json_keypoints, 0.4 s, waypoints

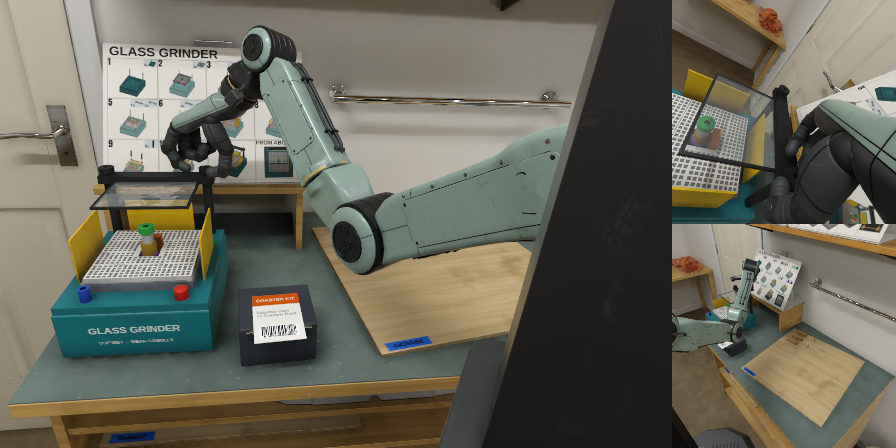R 287 678 222, -1 6 -100, -19 98 6, 18, tips 22 30 128, 23 82 131, 8 53 89, -13 48 80. Base. Camera -291 122 509, 81 38 -44, 44 -90 5
{"arm": {"points": [288.3, 670.8, 341.4, 291.0, 659.1, 220.5, 283.9, 696.6, 222.7], "thumb": [22.4, 30.0, 128.4], "index": [22.8, 82.1, 130.5], "middle": [8.2, 52.7, 89.1], "ring": [-13.4, 48.3, 79.7]}, "base": [0.0, 0.0, 0.000]}

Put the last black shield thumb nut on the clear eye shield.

{"arm": {"points": [311.4, 658.6, 340.0, 314.7, 646.4, 219.2, 306.5, 683.6, 221.2], "thumb": [22.6, 30.2, 128.6], "index": [23.0, 82.4, 130.0], "middle": [8.2, 52.8, 89.0]}, "base": [-0.2, 0.0, 0.002]}
